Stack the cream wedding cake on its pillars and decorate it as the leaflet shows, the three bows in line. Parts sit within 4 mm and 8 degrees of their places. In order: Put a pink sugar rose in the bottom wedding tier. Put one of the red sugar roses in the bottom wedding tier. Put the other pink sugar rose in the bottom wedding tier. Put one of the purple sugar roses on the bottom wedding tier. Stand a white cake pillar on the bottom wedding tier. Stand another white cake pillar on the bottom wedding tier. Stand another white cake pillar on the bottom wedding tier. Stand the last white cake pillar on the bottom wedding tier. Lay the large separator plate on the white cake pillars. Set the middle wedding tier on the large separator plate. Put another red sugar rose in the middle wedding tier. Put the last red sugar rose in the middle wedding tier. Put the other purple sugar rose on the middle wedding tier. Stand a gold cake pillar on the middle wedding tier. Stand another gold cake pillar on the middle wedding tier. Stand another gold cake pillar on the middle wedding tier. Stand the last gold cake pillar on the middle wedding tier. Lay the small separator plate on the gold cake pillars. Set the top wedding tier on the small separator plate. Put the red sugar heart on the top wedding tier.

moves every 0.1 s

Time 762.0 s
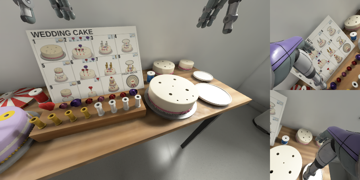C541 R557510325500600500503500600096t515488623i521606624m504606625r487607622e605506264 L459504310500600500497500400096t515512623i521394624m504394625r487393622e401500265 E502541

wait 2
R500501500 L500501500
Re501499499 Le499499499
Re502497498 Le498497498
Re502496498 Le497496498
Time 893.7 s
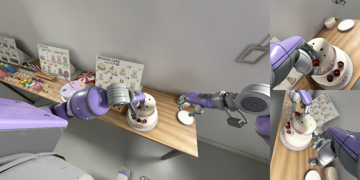C548 R564600301499600500436500577030t515524625i523569625m506570625r490540566e617568220 L507612313499600502433501426024t514473624i524434626m506434626r490457556e419586286 E520548

Lr500503506
Lm501496500r500503507
Lr500501506
Lt501500500
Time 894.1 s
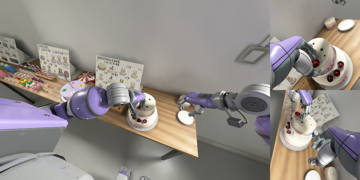C548 R564600301499600500436500577030t515524625i523569625m506570625r490540566e617568220 L507612313499600502433501426035t514478624i524429626m506428626r490460563e419586286 E520548

hold
L500495500r500500501
L500486500r500500501
L500474501
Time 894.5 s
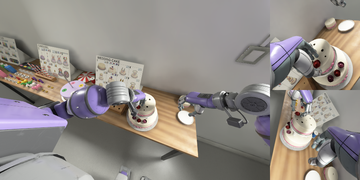C548 R564600301499600500436500577030t515524625i523569625m506570625r490540566e617568220 L507609313500600502433501426035t515478624i524429626m507428626r490460566e419585287 E520548

L498463502
L493459505
L487464510
L478475517
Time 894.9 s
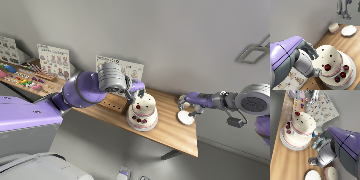C548 R564600301499600500436500577030t515524625i523569625m506570625r490540566e616568220 L504593316500600502433501426035t515478624i524429626m507428626r490460566e420579294 E520548

L469493523
L464508527499499500500
L465519526
L466525526
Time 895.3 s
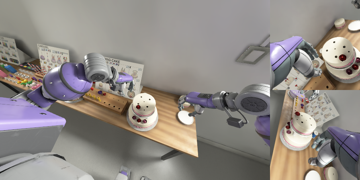C548 R564600301499600500436499577030t515524625i523569625m506570625r490540566e617568220 L490595326500600501434500425035t515478624i524429626m507428626r490460566e406571288 E520548

L466528526
L465529526
L466529526
L466529526
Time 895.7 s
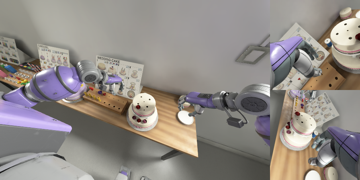C548 R564600301499600500436499577030t515524625i523569625m506570625r490540566e617568220 L474607338499600501433500425035t515478624i524429626m507428626r490460566e395564280 E520548

L467528525
L465529526
L466528526
L466529526
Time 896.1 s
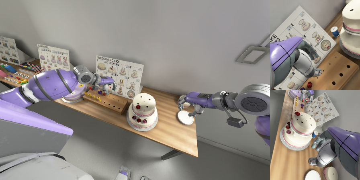C548 R564600301499600500436499577030t515524625i523569625m506570625r490540566e617568220 L459620349500600501434500425035t515478624i524429626m507428626r490460566e393562277 E520548

L467528525500499500500
L467528525
L468527524500500500500
L474523520
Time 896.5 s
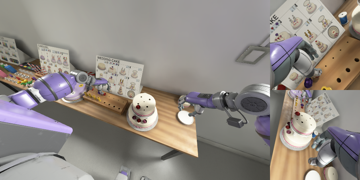C548 R564600301499600500436500577030t515524625i523569625m506570625r490540566e617568220 L445632360500600500434500425035t515478624i524429626m507428626r490460566e396567279 E520548

L481516514
L489509508
hold
hold
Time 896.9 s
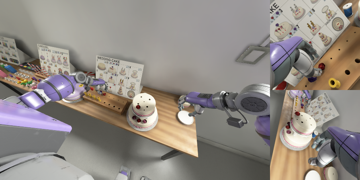C548 R564600301500600500436500577030t515524625i523569625m506570625r490540566e617568220 L439637365500600500434500425035t515478624i524429626m507428626r490460566e399570280 E520548

hold
hold
L500509500
L500518500
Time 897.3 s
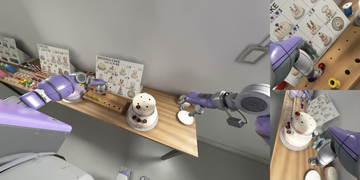C548 R564600301499600500436500577030t515524625i523569625m506570625r490540566e617568220 L439638365500600500434500425035t515478624i524429626m507428626r490460566e400571280 E520548

L500521500
L499518500
L500511499
hold
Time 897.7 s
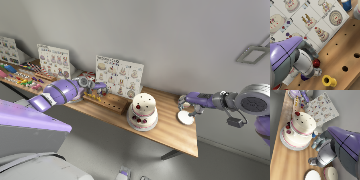C548 R564600301499600500436500577030t515524625i523569625m506570625r490540566e617568220 L439646364500600500434500425035t515478624i524429626m507428626r490460566e403575280 E520548

L500500500
hold
Lt500497500i500504500m500504500
Lt500495500i500506500m500506500
Lt500495500i500506500m500506500
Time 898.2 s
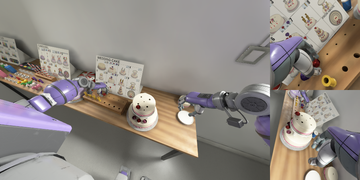C548 R564600301499600500436500577030t515524625i523569625m506570625r490540566e617568220 L439646364500600500434500425027t515474624i524433626m507432626r490460566e403575280 E520548

Lt500495500i500506500m500506500
Lt500496500i500506500m500506500
Lt500496500i500506500m500506500
Lt500498499i499502499m500502499
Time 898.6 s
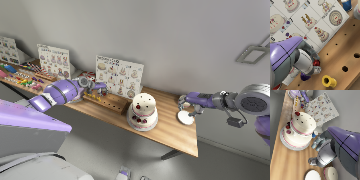C548 R564600301499600500436500577030t515524625i523569625m506570625r490540566e617568220 L439646364500600500434500425020t515472625i525438626m507437626r490460566e403575280 E520548

Lt500493498i499503499m500503498r500500499
Lt501488497i499504498m499504497r500500497
Lt501488497i499505498m499505498
L500498500t501488497i499506498m500506498r500500497
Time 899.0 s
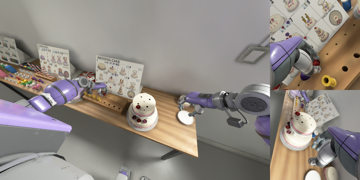C548 R564600301499600500436500577030t515524625i523569625m506570625r490540566e617568220 L439646364500600500434500425018t516471624i524438625m506437625r490460563e403575280 E520548

L500490500r500500497
L500479500t500489497
L501467500r500500497
L503458498
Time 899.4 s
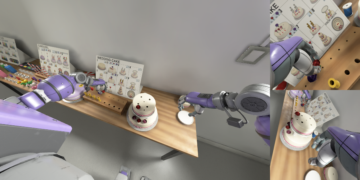C548 R564600301499600500436500577030t515524625i523569625m506570625r490540566e617568220 L439635364500600501434500425018t515471624i524438625m507437625r490460560e399570280 E520548

L508454494r500499497
L514452490e484469499
L523457484
L531463478r500499499
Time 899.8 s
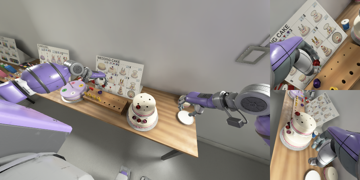C548 R564600301499600500436500577030t515524625i523569625m506570625r490540566e617568220 L447615359499600501434500425018t515471624i524438625m507437625r490459557e392558279 E520548

L536472474
L540478472
L541486471r500499499
L543489470
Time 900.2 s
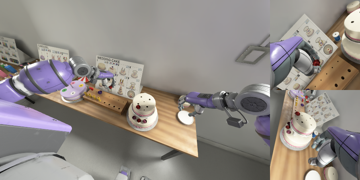C548 R564600301500600500436500577030t515524625i523569625m506570625r490540566e617569220 L465606346499600501434500425018t515471624i524438625m507437625r490457556e392555279 E520548

L543491470
L544491469
L544492469499501499500
L542492470
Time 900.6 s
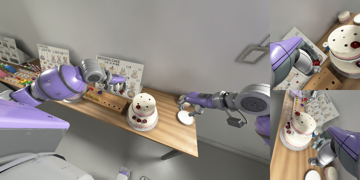C548 R564600301500600500436500577030t515524625i523569625m506570625r490540566e617569220 L484603332500600500434500425018t515471624i524438625m507437625r490457556e399566283 E520548

L543491470
L543491470
L543492470
L543493470500501500500
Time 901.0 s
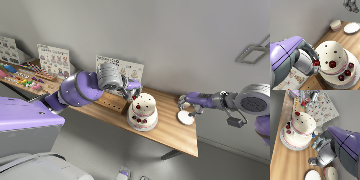C548 R564600301500600500436500577030t515524625i523569625m506570625r490540566e617568220 L504599319501600500433500425018t515471624i524438625m507437625r490457556e415578291 E520548

L538500473
L531510478
L520516486
L509518493
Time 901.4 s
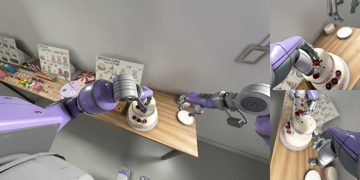C548 R564600301500600500436500577030t515524625i523569625m506570625r490540566e616568220 L515603311500600500433500426018t515471624i524438625m507437625r490457556e430586293 E520548

L502512498
hold
hold
hold
L500503499501500501500
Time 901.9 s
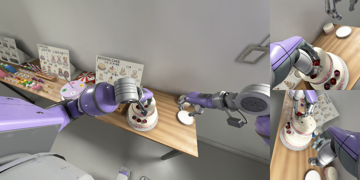C548 R564600301499600500436500577030t515524625i523569625m506570625r490540566e617568220 L515605311500600500433500426018t515471624i524438625m507437625r490457556e430588291 E520548

L500505499501500502500
L500505500
L501505500
L500507500
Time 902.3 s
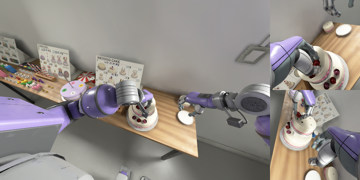C548 R564600301499600500436500577030t515524625i523569625m506570625r490540566e617569220 L516608310499600501433500426018t515471624i524438625m507437625r490457556e430588291 E520548

L500508500
L500509500
L500509500
L500506500
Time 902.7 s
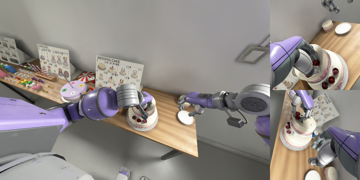C548 R564600301499600500436500577030t515524625i523569625m506570625r490540566e617568220 L515612310499600501433500426018t515471624i524438625m507437625r490457556e429589289 E520548

L500503500
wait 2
Lt500494499i499503500m500503499
Lt500501500i500501500m500501500
Li500499500m500499500
Lt500501500i500498500m500498500
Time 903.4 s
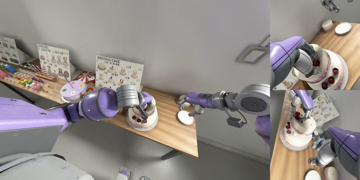C548 R564600301499600500436500577030t515524625i523569625m506570625r490540566e617569220 L516612310499600501433500426021t515473624i524437626m507436626r490457556e429589289 E520548

Lt500501500i500497500m500497500
Lt500502500i500497500m500497500
Lt500508500i500491500m500491500r500501504
Lt500510500i500489500m500489500r500502506
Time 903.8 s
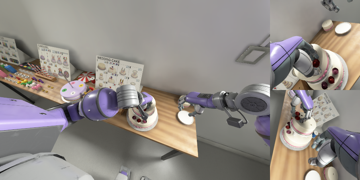C548 R564600301499600500436500577030t515524625i523569625m506570625r490540566e617568220 L515612310499600501433500426033t515477624i524430626m507429626r490458558e428589289 E520548

Lt500507500i500491500m500492500r500503507
Li500495500r500501505
Lr500500504
hold
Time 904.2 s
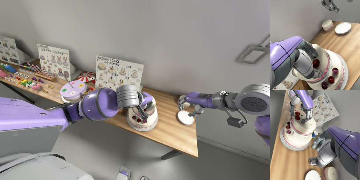C548 R564600301499600500436500577030t515524625i523569625m506570625r490540566e617568220 L515612310499600501433500426044t515482624i524423626m507424626r490460565e428589289 E520548

L500495500
L500485500
L499473501
L498462502
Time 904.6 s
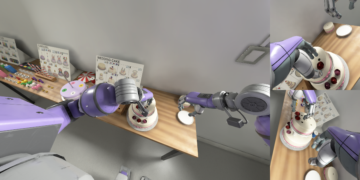C548 R564600301499600500436500577030t515524625i523569625m506570625r490540566e617568220 L515604311499600501433500426044t515483624i524423626m507424626r490459566e430588291 E520548

L492458505
L483461511
L474475518
L465491524
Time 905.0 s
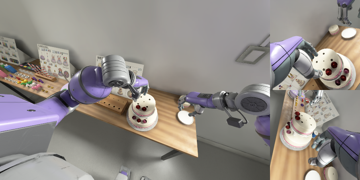C548 R564600301499600500436499577030t515524625i523569625m506570625r490540566e616568220 L506589317499600501433500426044t515483624i524423626m507424626r490459566e428581297 E520548

L460507527e450482482
L459517528500499500500
L460522527
L461525527
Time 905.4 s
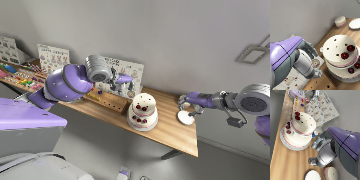C548 R564600301499600500436499577030t515524625i523569625m506570625r490540566e617569220 L489597329499600501433500425044t515483624i524423626m507424626r490459566e407573288 E520548

L462525526500500499500
L461526526
L461526526
L462525526
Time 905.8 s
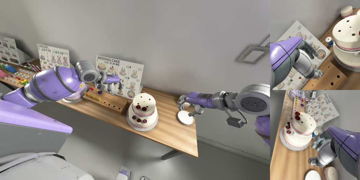C548 R564600301499600500436499577030t515524625i523569625m506570625r490540566e617569220 L471609340500600500433500426044t515483624i524423626m507424626r490459566e395565279 E520548

L462526526
L462525526
L461526526500499500500
L461525526
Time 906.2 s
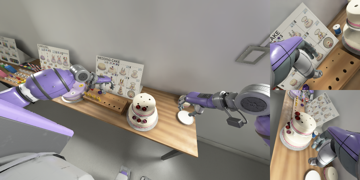C548 R564600301499600500436499577030t515524625i523569625m506570625r490540566e617569220 L454620352500600500434500425044t515483624i524423626m507424626r490459566e392561277 E520548

L462525526
L463525526
L462526525
L464524525
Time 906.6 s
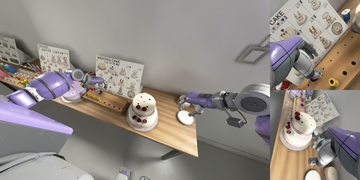C548 R564600301499600500436500577030t515524625i523569625m506570625r490540566e617569220 L437631363500600500434500425044t515483624i524423626m507424626r490459566e396566278 E520548

L469520521
L478514514
L488508508
L495504503
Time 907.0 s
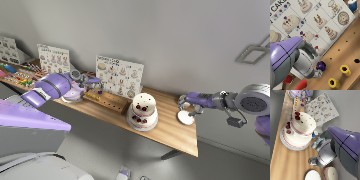C548 R564600301500600500436500577030t515524625i523569625m506570625r490540566e617568220 L429637369500600500434500425044t515483624i524423626m507424626r490459566e401571282 E520548

L499501501500500500500
L500500500
hold
L500505500
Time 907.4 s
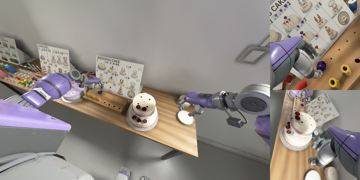C548 R564600301499600500436500577030t515524625i523569625m506570625r490540566e617569220 L429637369500600500434500425044t515483624i524423626m507424626r490459566e401571282 E520548

L500514500
L501519500
L500520500
L500514500
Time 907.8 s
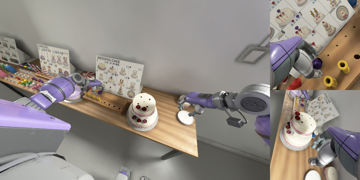C548 R564600301499600500436500577030t515524625i523569625m506570625r490540566e617569220 L429645369500600500434500425044t515483624i524423626m507424626r490459566e404575283 E520548

L500507500
hold
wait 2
Lt500495500i500506500m500506500
hold
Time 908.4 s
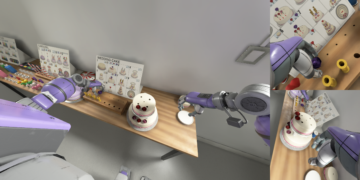C548 R564600301499600500436500577030t515524625i523569625m506570625r490540566e617569220 L429646369500600500434500425042t515482624i524425626m507425626r490459566e405576283 E520548

Lt500495500i500506500m500506500
Lt500496500i500506500m500506500
Lt500496500i500506500m500506500
Lt500501500m500502500
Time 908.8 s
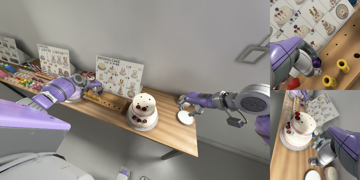C548 R564600301499600500436500577030t515524625i523569625m506570625r490540566e617569220 L429646369500600500434500425030t515477625i524432626m507432626r490459566e405576283 E520548

L500500500t500496499i499503499m499502499
Lt501490498i499504499m499504498r500500498
Lt501486497i499505498m500505497r500500497
Lt501488497m500505498r500500497
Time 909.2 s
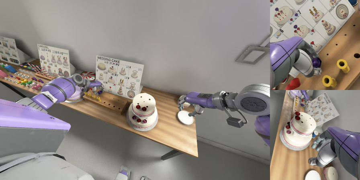C548 R564600301499600500436500577030t515524625i523569625m506570625r490540566e617569220 L429646369500600500434500425028t515476624i524432626m506433625r490459564e405576283 E520548

L500494500t501488497i499507498m500506498r500500497
L500485500r500500497
L500474500r500500497
L502464499
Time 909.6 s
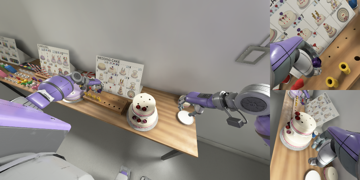C548 R564600301499600500436500577030t515524625i523569625m506570625r490540566e617569220 L429639369500600500434500425028t515476624i524433625m506433625r490459560e402573282 E520548

L506456497r500499497
L512454494
L520455490
L529462485499501500500t500488498r500499499
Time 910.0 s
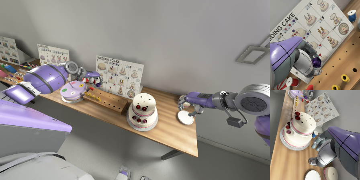C548 R564600301499600500436500577030t515524625i523569625m506570625r490540566e617569220 L434620366500600500434500425028t515476624i524433625m506433625r490458557e395562280 E520548

L536470482
L541479479500501500500
L545486477
L547490476500501499500
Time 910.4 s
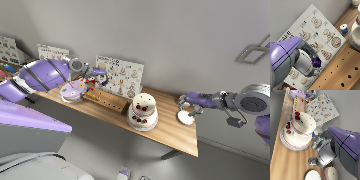C548 R564601301499600500436500577030t515524625i523569625m506570625r490540566e617569220 L452609357499600501433500426028t515476624i524433625m506433625r490458557e393558280 E520548

L548494476
L547495477
L547495477
L547495477499501500500
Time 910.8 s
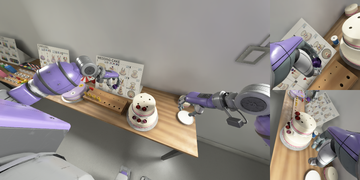C548 R564600301500600500436500577030t515524625i523569625m506570625r490540566e617569220 L473607347500600500433500426028t515476624i524433625m506433625r490458557e398566283 E520548

L548495476
L546494476500501499500
L547494476
L547495477500501500500
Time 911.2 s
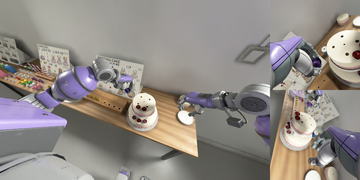C548 R564600301500600500436500577030t515524625i523569625m506570625r490540566e617569221 L494604336500600500432500427028t515476624i524433625m506433625r490458557e411576289 E520548

L546496477
L545498477500501500500
L537501481
L525505487
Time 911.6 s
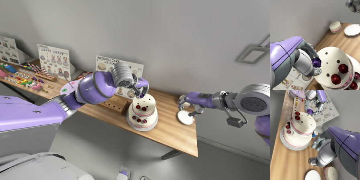C548 R564600301500600500436500577030t515524625i523569625m506570625r490540566e616569221 L513603327500600500431500428028t515476624i524433625m506433625r490458557e428584294 E520548

L513506493
L505503497
hold
hold
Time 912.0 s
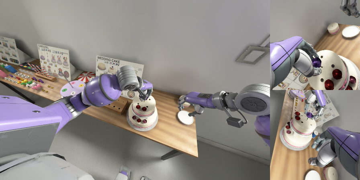C548 R564600301499600500436500577030t515524625i523569625m506570625r490540566e617569220 L517605325500600500431500428028t515476624i524433625m506433625r490458557e431586294 E520548

hold
L500501501498500500500
L500502501497500500500
L500502500498500500500
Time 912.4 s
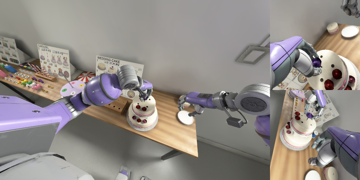C548 R564600301499600500436500577030t515524625i523569625m506570625r490540566e617569220 L517605325500600497431498428028t515476624i524433625m506433625r490458557e432586294 E520548

L500504500
L500505500
L499505500
L499507500
